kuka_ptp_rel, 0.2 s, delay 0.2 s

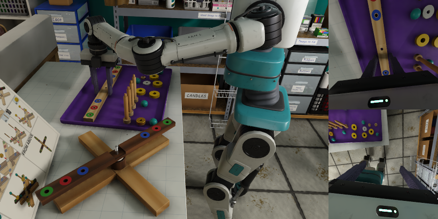R joints 140 38 -93 116 -42 98 -100, 278 -128 347, 0 0 -100, 0 -100 0, 128. L joints 74 26 -74 64 -107 92 -43, 581 200 24, 0 0 -100, -98 -19 0, 44. Torso joints 388. Base. Camera 102 991 568, 22 -79 -57, -95 -29 3

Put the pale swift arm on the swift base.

L: GRIP(3.7)
